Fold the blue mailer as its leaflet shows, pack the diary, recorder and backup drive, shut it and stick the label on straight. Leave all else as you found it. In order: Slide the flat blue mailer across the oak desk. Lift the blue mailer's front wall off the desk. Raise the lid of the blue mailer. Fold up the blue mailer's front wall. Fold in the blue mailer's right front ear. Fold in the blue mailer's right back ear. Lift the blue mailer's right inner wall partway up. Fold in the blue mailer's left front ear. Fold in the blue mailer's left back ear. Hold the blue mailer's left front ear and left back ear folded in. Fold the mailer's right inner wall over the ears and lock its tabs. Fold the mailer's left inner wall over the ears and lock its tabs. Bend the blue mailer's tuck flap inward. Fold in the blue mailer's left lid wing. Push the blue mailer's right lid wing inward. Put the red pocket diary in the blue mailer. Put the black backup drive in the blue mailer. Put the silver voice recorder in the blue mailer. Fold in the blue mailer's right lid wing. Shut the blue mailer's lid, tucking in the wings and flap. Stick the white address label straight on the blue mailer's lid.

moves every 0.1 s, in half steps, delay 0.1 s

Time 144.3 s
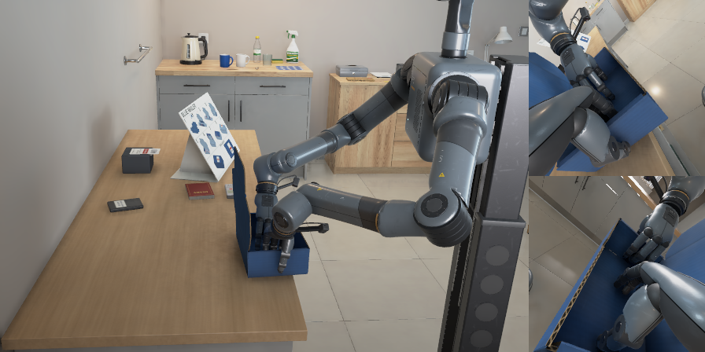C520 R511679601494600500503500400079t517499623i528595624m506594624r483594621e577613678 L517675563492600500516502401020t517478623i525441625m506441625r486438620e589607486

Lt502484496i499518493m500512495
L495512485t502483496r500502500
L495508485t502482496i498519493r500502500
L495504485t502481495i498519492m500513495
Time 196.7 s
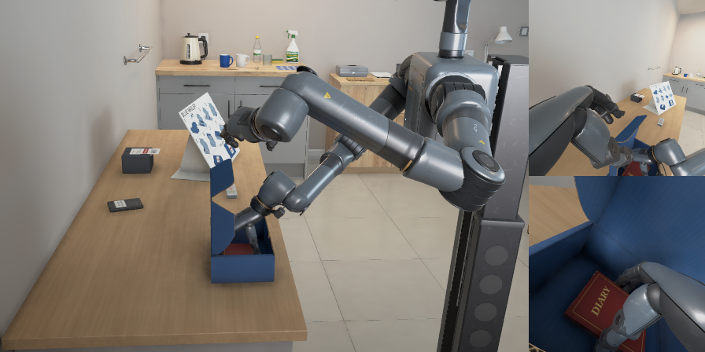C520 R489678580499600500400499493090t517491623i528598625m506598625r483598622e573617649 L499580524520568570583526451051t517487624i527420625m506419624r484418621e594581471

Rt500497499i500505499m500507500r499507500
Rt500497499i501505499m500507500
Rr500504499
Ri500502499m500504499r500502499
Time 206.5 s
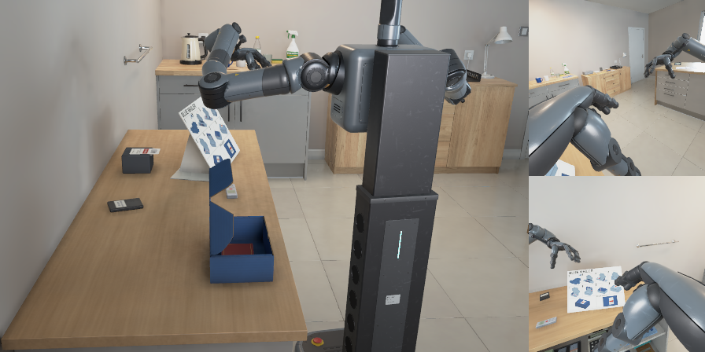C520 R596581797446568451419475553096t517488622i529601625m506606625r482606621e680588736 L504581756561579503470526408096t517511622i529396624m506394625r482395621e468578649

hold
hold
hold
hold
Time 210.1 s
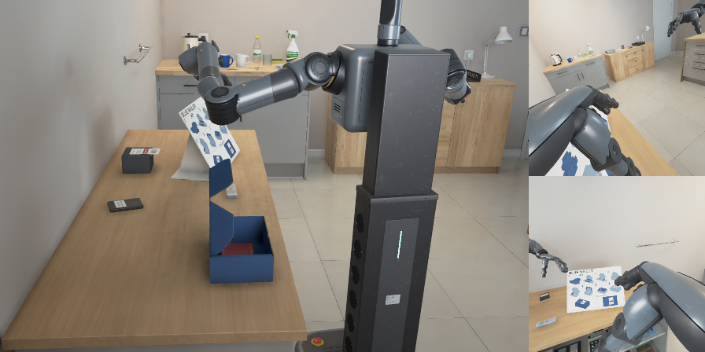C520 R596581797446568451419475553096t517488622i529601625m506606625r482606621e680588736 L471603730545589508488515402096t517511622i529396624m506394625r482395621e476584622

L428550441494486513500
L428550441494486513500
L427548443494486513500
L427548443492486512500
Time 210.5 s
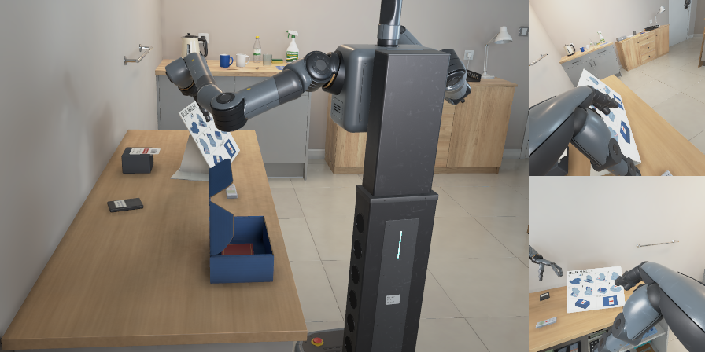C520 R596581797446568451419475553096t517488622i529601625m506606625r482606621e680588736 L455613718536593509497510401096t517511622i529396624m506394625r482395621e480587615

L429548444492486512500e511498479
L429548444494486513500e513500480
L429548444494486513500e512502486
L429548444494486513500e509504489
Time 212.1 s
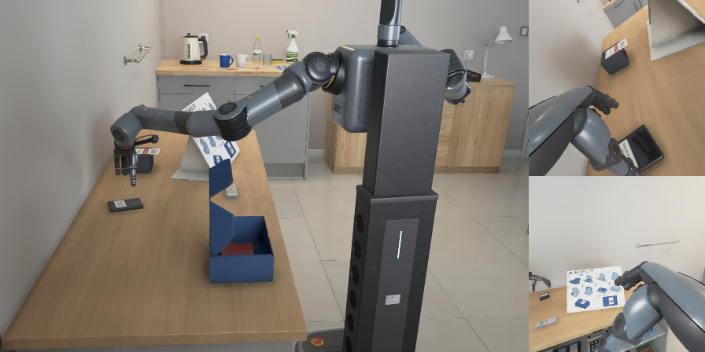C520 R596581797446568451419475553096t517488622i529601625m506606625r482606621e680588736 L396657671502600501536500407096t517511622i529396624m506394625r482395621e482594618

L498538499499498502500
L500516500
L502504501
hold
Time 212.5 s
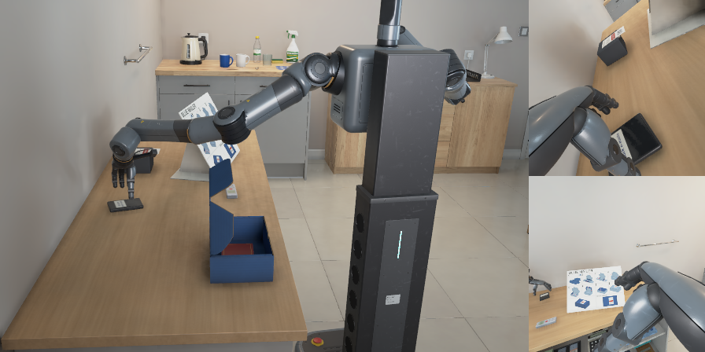C520 R596581797446568451419475553096t517488622i529601625m506606625r482606621e680588736 L394668669500600500537500407096t517511622i529396624m506394625r482395621e482597622

hold
hold
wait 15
L498508496
L497518493500498500500
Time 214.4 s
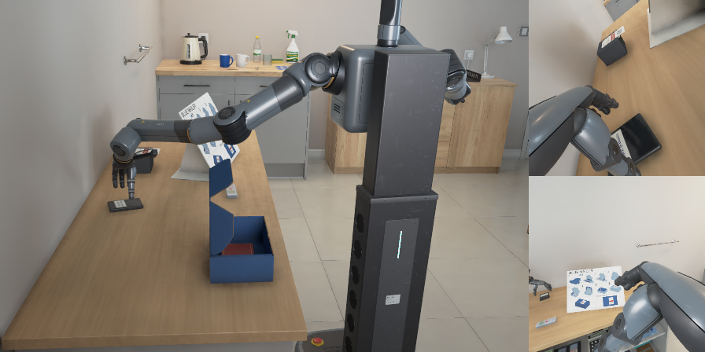C520 R596581797446568451419475553096t517488622i529601625m506606625r482606621e680588736 L394668669500600500537500407096t517511622i529396624m506394625r482395621e482597622

L497532493500496500500
L498542492
L499540494500498500500
L498534499
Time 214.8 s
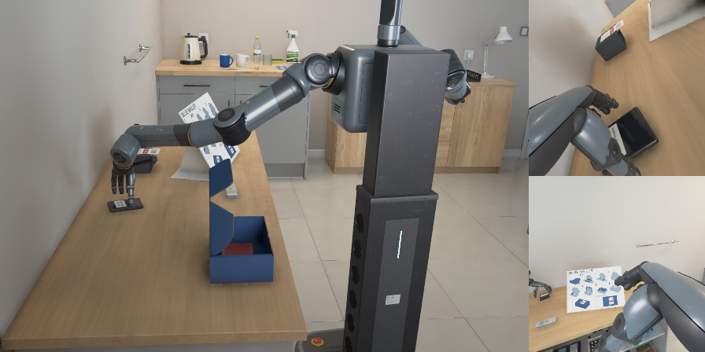C520 R596581797446568451419475553096t517488622i529601625m506606625r482606621e680588736 L393675668500600500539500408096t517511622i529396624m506394625r482395621e482599625

L500522500
L500510500
hold
hold
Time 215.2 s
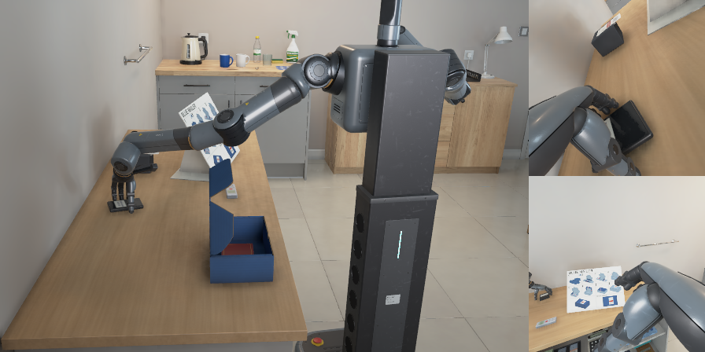C520 R596581797446568451419475553096t517488622i529601625m506606625r482606621e680588736 L393680668500600500539500408096t517511622i529396624m506394624r482395621e481601629

hold
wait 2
L500504500
L500506500
L501508498
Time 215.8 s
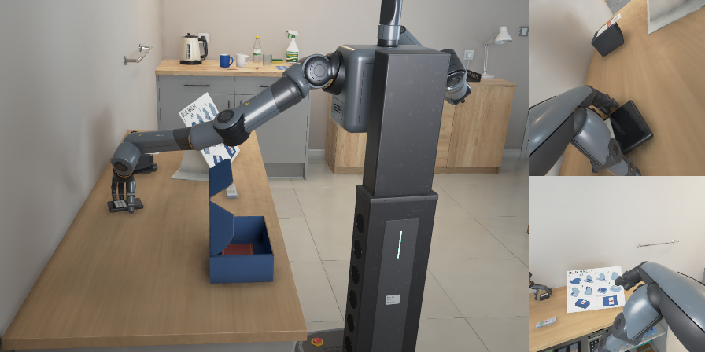C520 R596581797446568451419475553096t517488622i529601625m506606625r482606621e680588736 L393680668500600500539500408096t517511622i529396624m506394624r482395621e481601629

hold
L500508500
Lm500501501
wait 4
Lt500491502i500503501m500504501r500502500
Lt500485502i499509501m500509500r501508500
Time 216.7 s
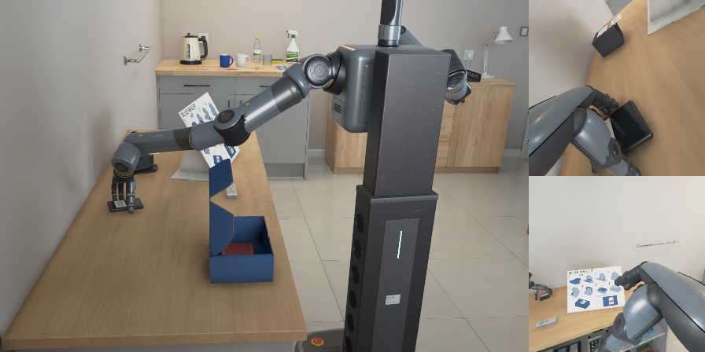C520 R596581797446568451419474553096t517488622i529601625m506606625r482606621e679588736 L393680668499600501539501408096t517511622i529396624m506395625r482395621e481601629

Lt500484501i499511500m500512500r501511500
Lt500487500i499510499m500512500r501510499
Lt500493500i500496499m500513500r501511500
Lt500493500m500511500r500504500
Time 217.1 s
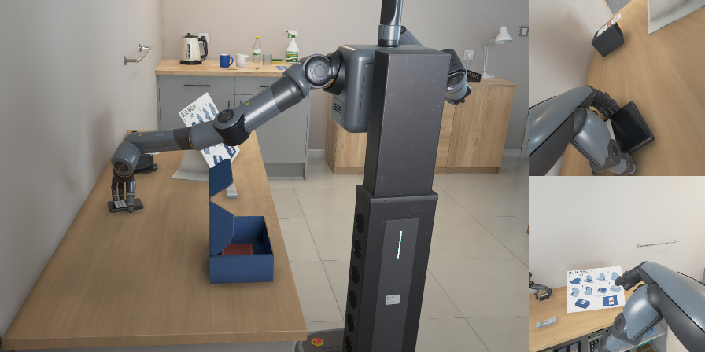C520 R596581797446568451419474553096t517488622i529601625m506606625r482606621e680588736 L393680668500600500539500408077t516499623i528408625m506403624r483406621e481601630

Lt501484500i499509500m500503500
Lt502471498i498520500m500503500r500503500
Lt502462495i498523499m500506500r500505500
Li499517500m500508500
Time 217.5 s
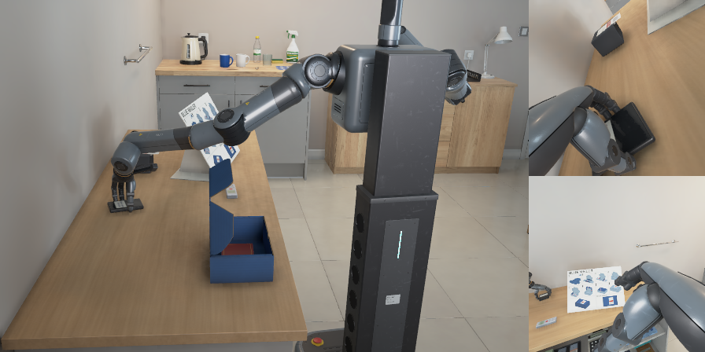C520 R596581797446568451419474553096t517488622i529601625m506606625r482606621e680588736 L393679668500600500539500408071t516496623i527410625m506408624r483408621e481601630

Lt503463495i499519499m500509500
Lt503465495
Lt503467496i499518500m500508500
Lt502469496i499516500m500507500
Lt502472497i499514500m500506500r500505500
Lt502473498i499513500
Lt502475498m500505500r500504500
Li499512500
Lt502473497i499514500m500506500r500505500
Lt502471497i499515500
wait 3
L499500497
L498486499
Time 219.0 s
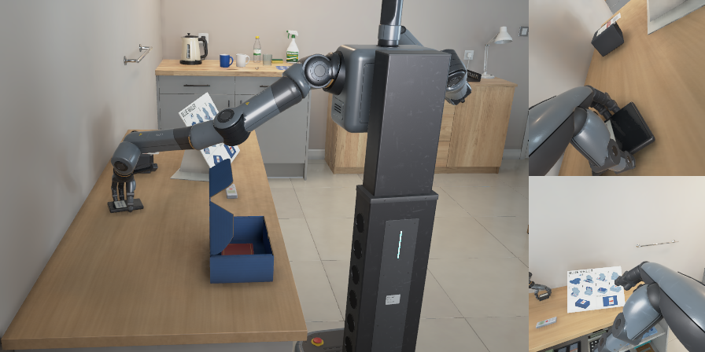C520 R596581797446568451419474553096t517488622i529601625m506606625r482606621e680588736 L393679668500600500539500408070t516495623i528410625m506409624r483408621e481601630

L500456500
L502424501e505472448
L506406502e503462445
L512400508501502498500
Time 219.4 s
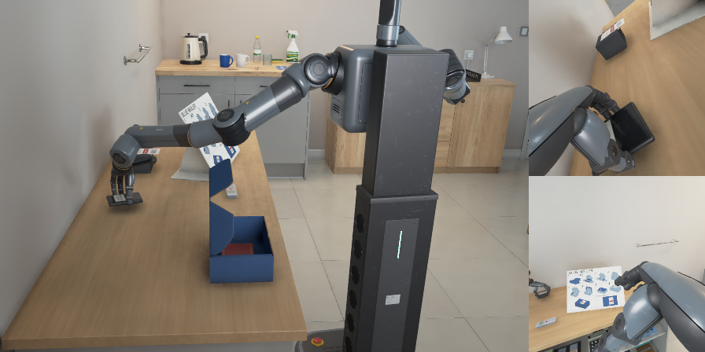C520 R595581797446568451419475553096t517488622i529601625m506606625r482606621e679588736 L393671668500600500539500408070t516495623i528410625m506409624r483408621e482598623

L525410521503506495500
L540428533504508493500
L556440546504512491500
L568448554505514489500
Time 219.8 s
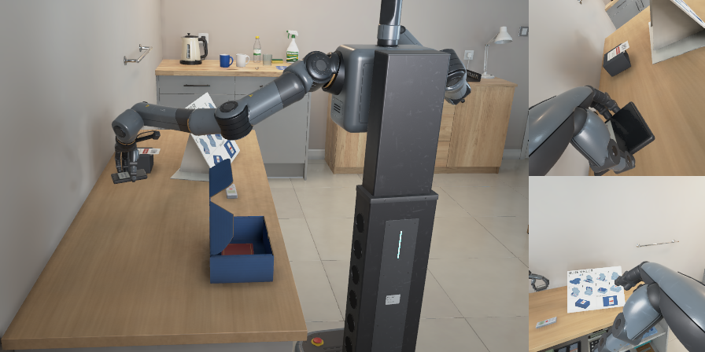C520 R596581797446568451419475553096t517488622i529601625m506606625r482606621e679588736 L398652672502600501536500407069t516495623i528410625m506408624r484410621e484591613

L573448557506516487500t504473498m500508500r500504500
L574450558506516487500e503488488
L572450559506514487500t504479498i499515500m500503500r500503500e501488491
L572452559506514487500t503482499i499514500m500502500r500501500e499490494
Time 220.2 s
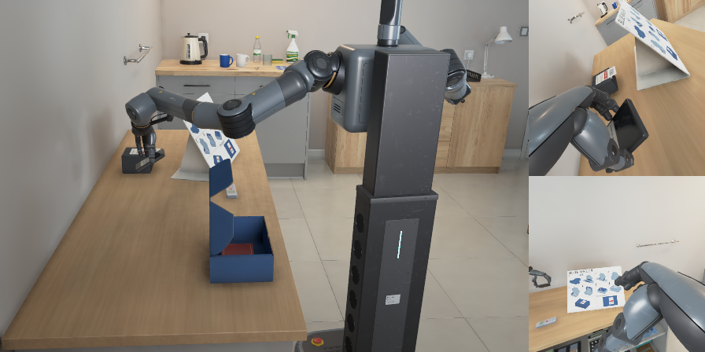C520 R596581797446568451419475553096t517488622i529601625m506606625r482606621e680588736 L411642682510599504527501404067t515492623i528407625m506411624r484415621e485589609

L573452557506516487500t503483499r500499500
L573450557507516486500t503484499
L572450559507514486500t503483499i499516500
L573450560506514487500t503482499i499517500
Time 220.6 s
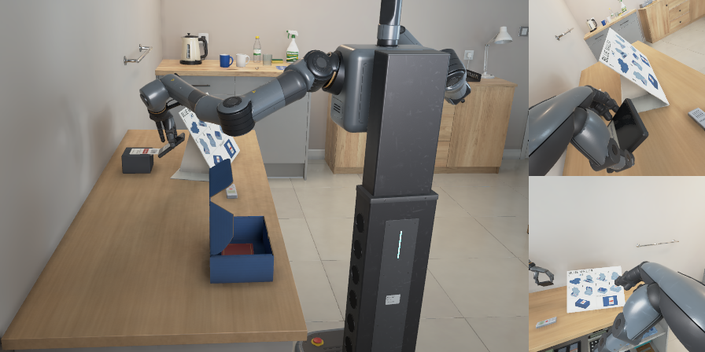C520 R596581797446568451419475553096t517488622i529601625m506606625r482606621e679588736 L429631696521598507515503401067t516493624i528407624m506411625r484415621e485588608

L572450559506516487500t502480499r500501500e487490513
L573450557506516487500t502479498i499517500
L573450557506514487500t503478498i499518500m500502500
L572450559506514487500t503477498m500503500r500499500
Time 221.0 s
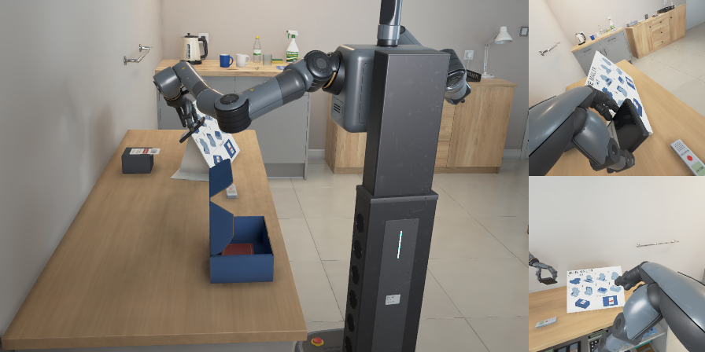C520 R596581797446568451419475553096t517488622i529601625m506606625r482606621e680588736 L443621708529595508506506400067t516493624i528407624m506411625r484416621e482586611

L572452559506516487500
L572452559508516488500
L571452556507514490500r500501500e480488530
L571450556505514489500
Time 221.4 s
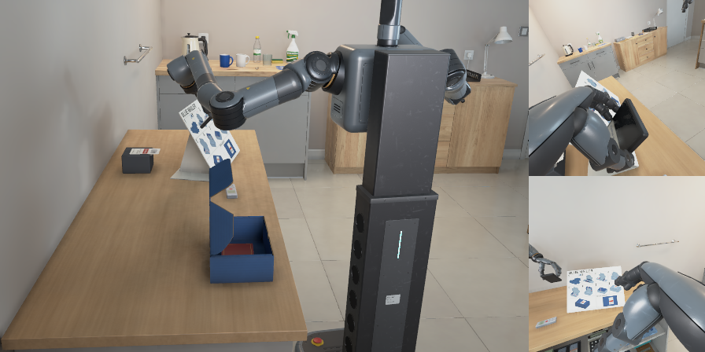C520 R596581797446568451419475553096t517488622i529601625m506606625r482606621e680588736 L461609722539592508494511401067t516493624i528407624m506411625r484415621e479586617

L573450557506514487500
L572450559506514487500
L572450559506514487500
L572450559508514488500t504478498r500499500
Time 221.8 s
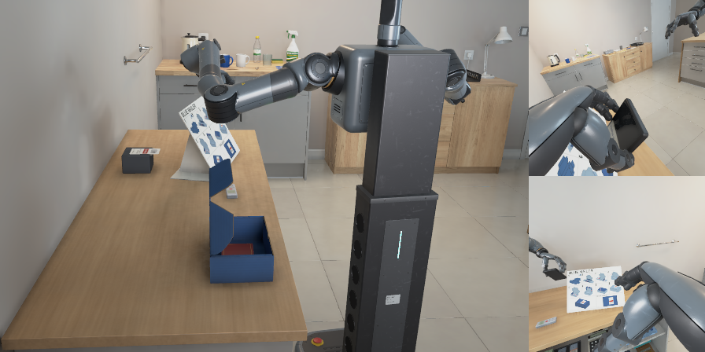C520 R596581797446568451419475553096t517488622i529601625m506606625r482606621e680588736 L477598735548588506484515402067t516493624i528407624m506411625r484416621e474582626

L573450557508514488500e482482553
L571452556506514487500e483478556
L568454554506514487500e486482558
L560458551507512490500
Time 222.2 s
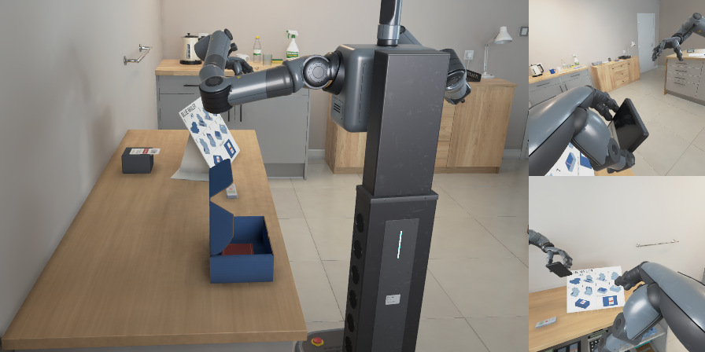C520 R596581797446568451419475553096t517488622i529601625m506606625r482606621e680588736 L493588747556583504475521405067t517493624i528407624m506411625r484415621e470578638

L542468537505508492500
L526480522503504495500
L512490510
hold
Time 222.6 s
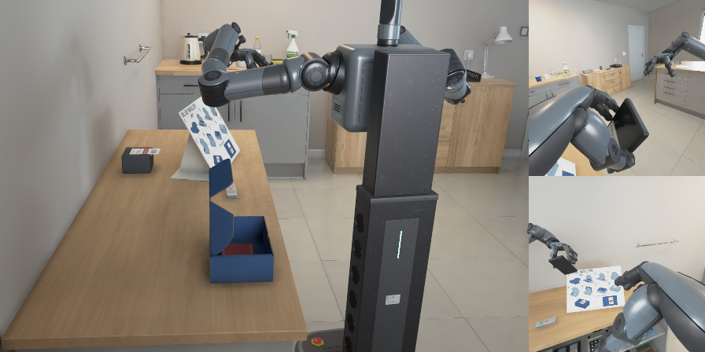C520 R596581798446568451419475553096t517488622i529601625m506606625r482606621e680588736 L503581756561579502470525408067t517493624i528407624m506411625r484415621e468576648

hold
L498500499501500498500
hold
hold
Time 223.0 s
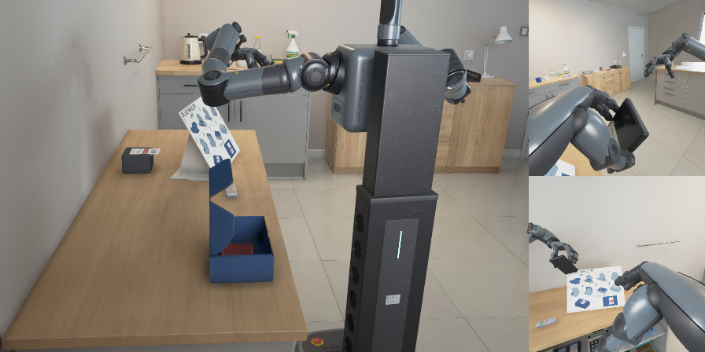C520 R596581797446568451419475553096t517488622i529601625m506606625r482606621e680588736 L504581756561579502470526408067t517493624i528407624m506411625r484415621e468576648

B499500501
B492500509
L501498498 B480500524
R497496491 L499496490 B466499539
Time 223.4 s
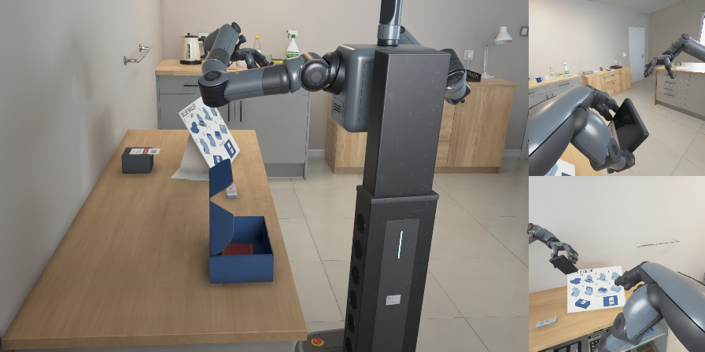C520 R594582797447568450418475552096t517488622i529601625m506606625r482606621e679588735 L503581754561579503471526408067t517493624i528407624m506411625r484415621e468577645

L497494483 B454498549
L499492480 B447498557
B444498561
R506498499 B447498559
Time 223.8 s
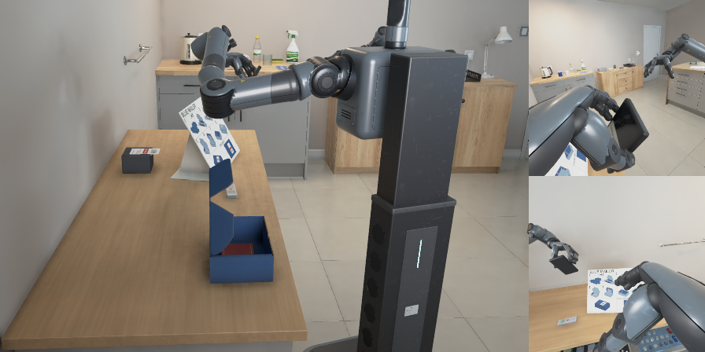C520 R574581776456568442411475538096t517488622i529601625m506606625r482606621e668588730 L491581719560579513486526404067t517493624i528407624m506411625r484415621e475577607

B453499553
B464499542
B476500527
B490501511
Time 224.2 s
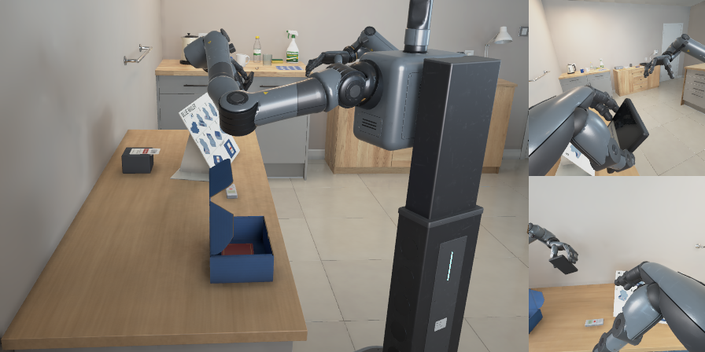C520 R561581752465569436406474524096t517488622i529601625m506606625r482606621e659588720 L487580683557579522501527404067t517493624i528407624m506411625r484415621e489577567

R502504511 L500502512 B498501505
R503506514 Lt502478498m500502499r500501500 B499501514
L500502507 B495500529
R497496491 L499498490 B492500542
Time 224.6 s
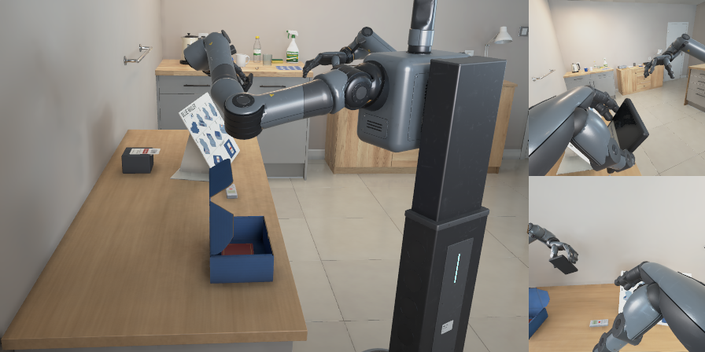C520 R558581747467569435406475521096t517488622i529601625m506606625r482606621e657588719 L487580676557579524504526404067t517493624i528407624m506411625r484415621e492577561

L498496482 B490500551
B489500558
R500500500 B487500564
L501500506 B486500569
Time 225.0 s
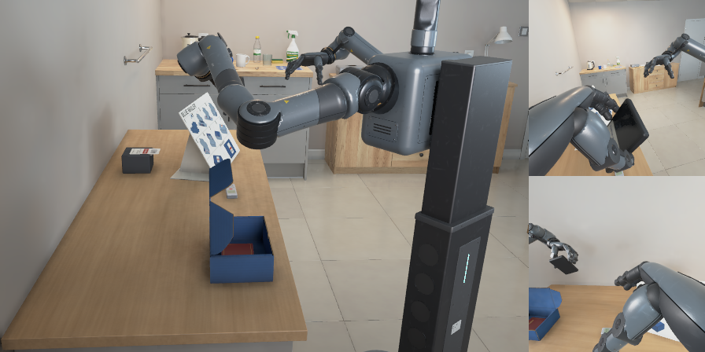C520 R539581732477569431403475506096t517488622i529601625m506606625r482606621e643588721 L479581651552579532519526405067t516493624i528407624m506411624r484416621e502577541

L502498501 B485499573
R501498496 B484499578
B484499580
B484499579
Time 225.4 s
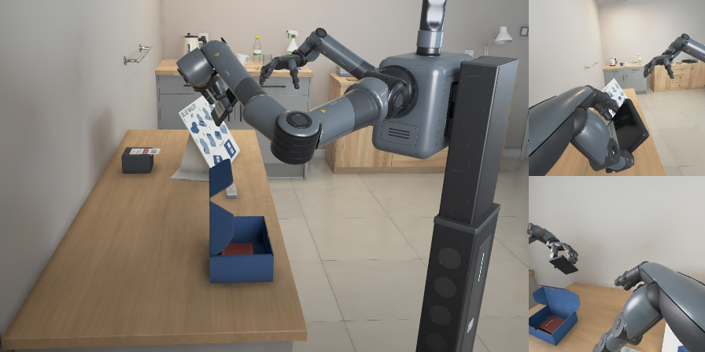C520 R517581709493568427404475485096t517488622i529601625m506606625r482606621e620588719 L476581616544579543539526412067t516493624i528407624m506411624r484416621e523577513

L502498501 B484499577
B485499573
B486499568
B487500562
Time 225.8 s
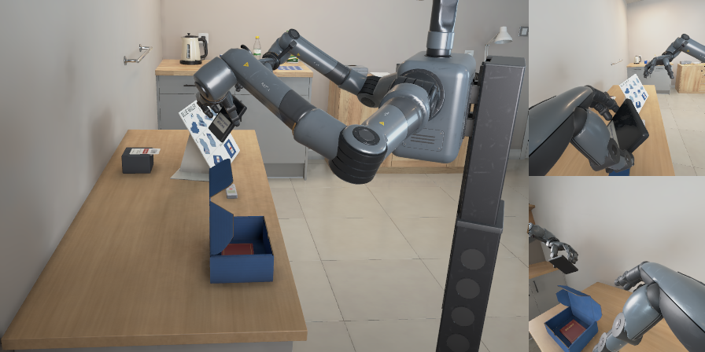C520 R499581678510568428411475463096t517488622i529601625m506606625r482606621e598588712 L482581578533579552559526423067t516493624i528407624m506411624r484416621e551577488

R502500501 B488500555
L501500503 B490500546
R501500506 Lt504478498i498519500m500503500r500499500 B493500537
B495500526
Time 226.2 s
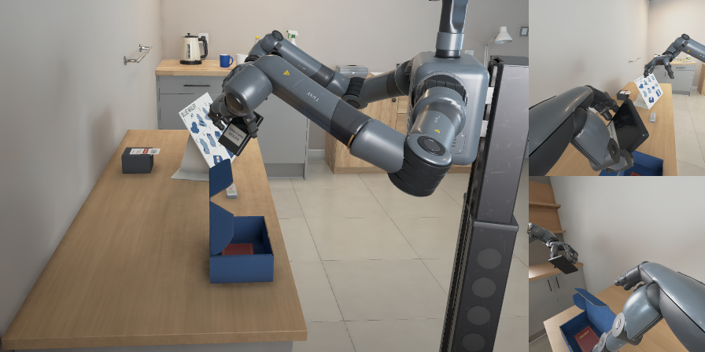C520 R492581653522569431418475449096t517488622i529601625m506606625r482606621e583588704 L492581552524579557571526434067t516493624i528407624m506411624r484416621e575577475

B497500514
R499502504 L497498505
L499498504
hold
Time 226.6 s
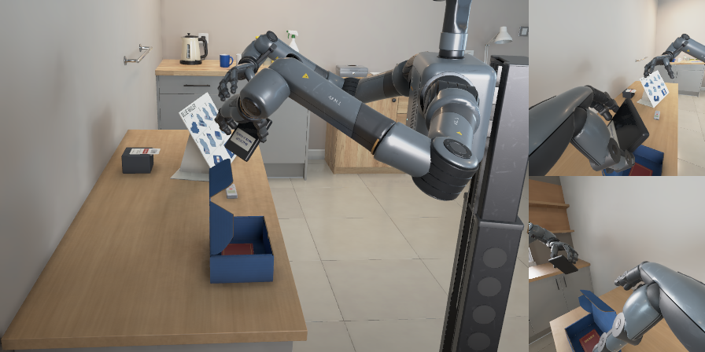C520 R491581646526569432421475444096t517488622i529601625m506606625r482606621e579588701 L495581545521579558574526438067t516493624i528407624m506411624r484415621e582577472

hold
hold
hold
hold
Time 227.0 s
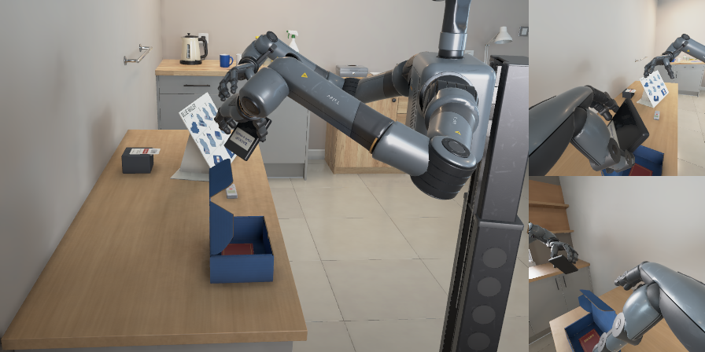C520 R491581647526568432421475445096t517488622i529601625m506606625r482606621e579588701 L495581546521579558574526438067t516493624i528407624m506411624r484415621e582577473

hold
hold
hold
hold
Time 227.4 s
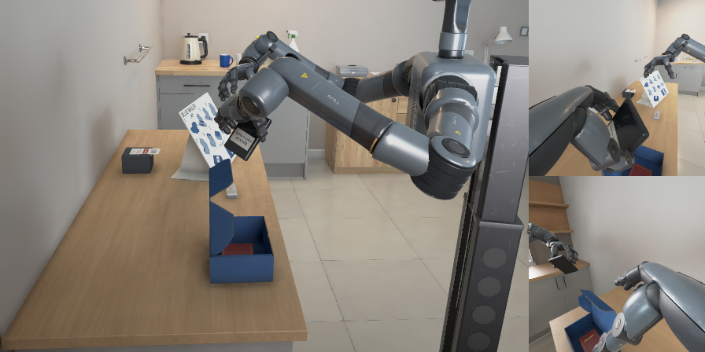C520 R491581647526568432421475445096t517488622i529601625m506606625r482606621e579588701 L495581546521579558574526438067t516493624i528407624m506411624r484415621e582577473

hold
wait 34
L504512501497498501500
L512530500494496501500
L522556500489492502500
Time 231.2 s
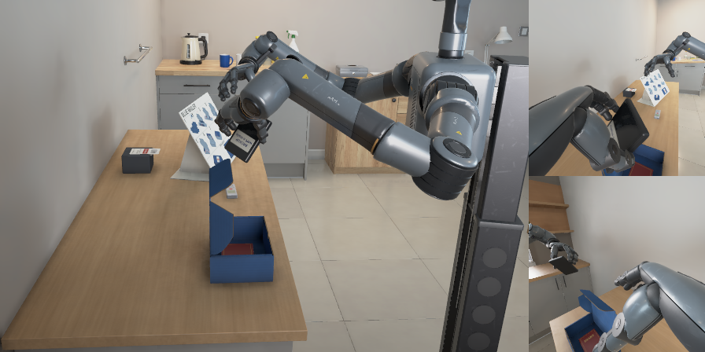C520 R491581647526568432421475445096t517488622i529601625m506606625r482606621e579588701 L495583546520580557574525438067t516493624i528407624m506411624r484415621e582577472

L529578500483490503500
L535592501479488503500
L535596501479488503500e552486486
L535596501480488501500
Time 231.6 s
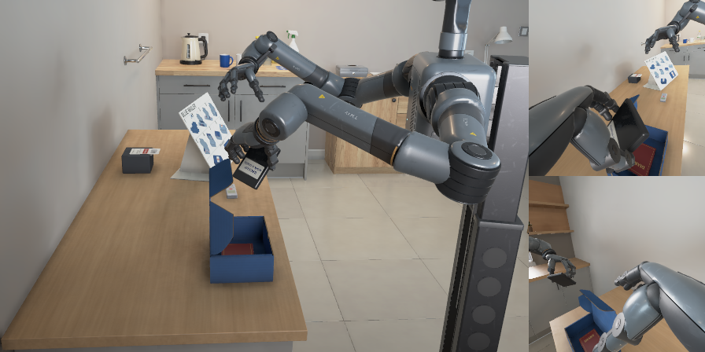C520 R491581647526568432421475445096t517488622i529601625m506606625r482606621e579588701 L502600545514587548579519442067t517493624i528407624m506411624r484415621e592578470

L533598500479488503500
L533598500479488503500
L532594502481488504500
L531588511482486502500
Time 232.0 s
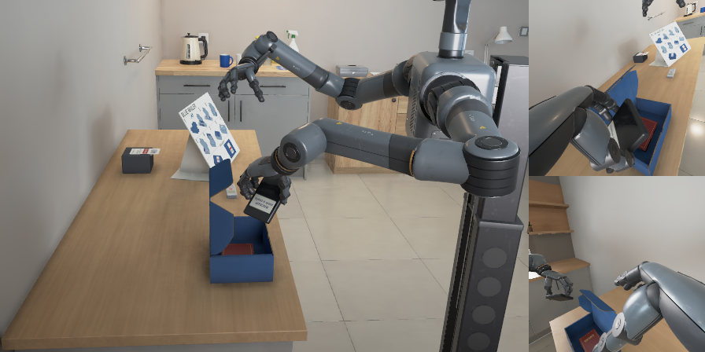C520 R491581647526568432421475445096t517488622i529601625m506606625r482606621e579588701 L509622545509593535584512447067t517493624i528407624m506411624r484415621e600574468

L525580524480482501500e499524504
L513562542480476501500e489570517
L503548557480472501500e476606532
L496540569481468500500e462616547
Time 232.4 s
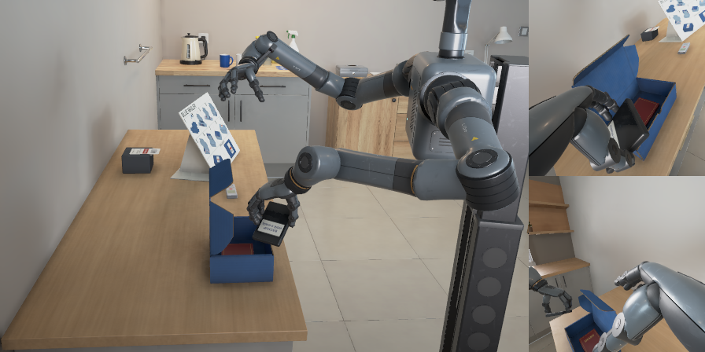C520 R491581646526568432421475445096t517488622i529601625m506606625r482606621e579588701 L513638551504598522591505459067t517493624i528407624m506411624r484415621e601580469

L493536572483468501500
L494534575483468501500
L492536574481468500500
L481534566483470501500
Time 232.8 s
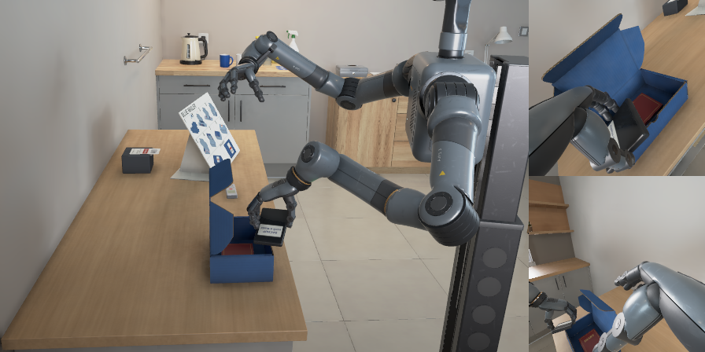C520 R491581647526569432421475445096t517488622i529601625m506606625r482606621e579588701 L512647566501600509598501481067t517493624i528407624m506411624r484415621e591604482

L467530557487472501500
L444528545493476500500
L423530533497478501500
L424540522500484500500
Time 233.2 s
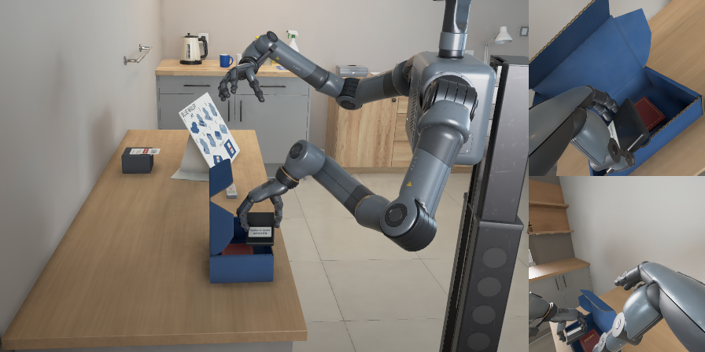C520 R491581647526568432421475445096t517488622i529601625m506606625r482606621e579588701 L502654578500600500600500501067t517493624i528407624m506411624r484415621e578617500

L437554516500490500500
L459564511500494500500e483506530
L480568506e496506517
L493560500e505508508
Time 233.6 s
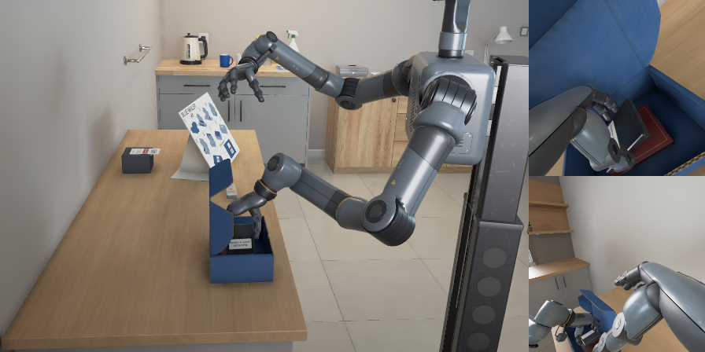C520 R491581647526568432421475445096t517488622i529601625m506606625r482606621e579588701 L491666581501600499600499509067t517493624i528407624m506411624r484415621e571620511

L499548497
L501534496t501479497m500506500r500502500
L505530496t498516501i501492500m500501501r500499500
Lt497523502i501490500m500501501
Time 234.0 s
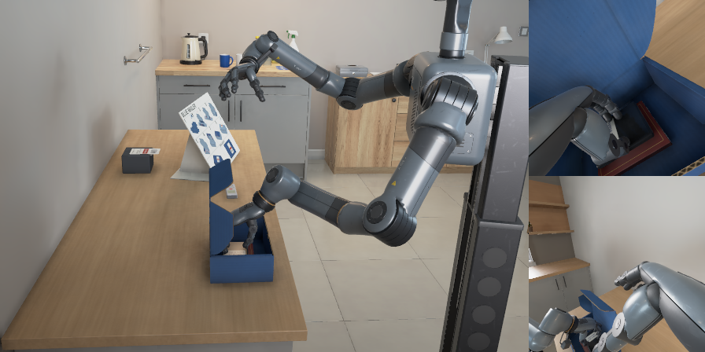C520 R491581647526568432421474445096t517488622i529601625m506606625r482606621e579588701 L489672581498600500600502509038t519472622i526422624m506414624r484415621e571621512

L505530496t497527502i501489500m500500501
Lt497530501
L498504499500500500500t497531500i500501500
Lt497532499m500498500
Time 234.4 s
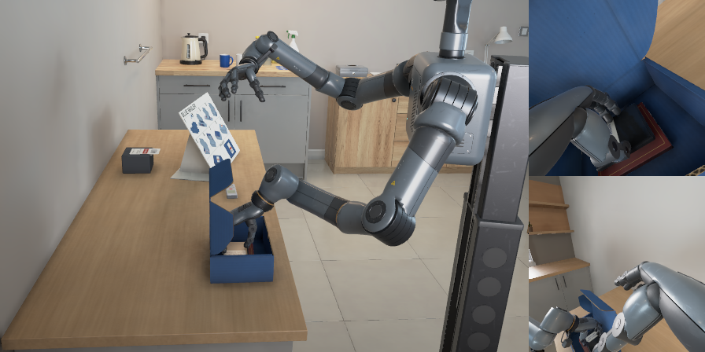C520 R491581647526568432421474445096t517488622i529601625m506606625r482606621e579588701 L488672582499600501600501509053t518483623i527412624m506416624r484414621e571621513

Lt499507499
Lt501491501i500501500m500498501
Lt501487501
Lt501491501
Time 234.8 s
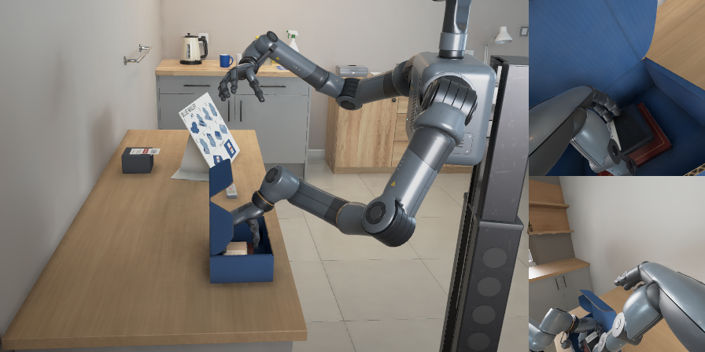C520 R491581647526568432421475445096t517488622i529601625m506606625r482606621e579588701 L488672582497600500600503509068t516499623i527414624m506415624r484414621e571621513

L501506498
L505518496501500496500
L510530495500502493500
L512530493m500498501
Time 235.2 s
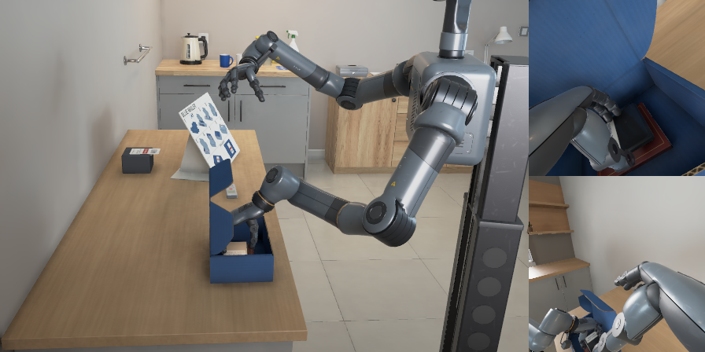C520 R491581647526568432421474445096t517488622i529601625m506606625r482606621e579588701 L488672582497600500600503509062t517493624i527414624m506415624r484414621e571621513

hold
hold
Li500503501m500501502
Lm500502503
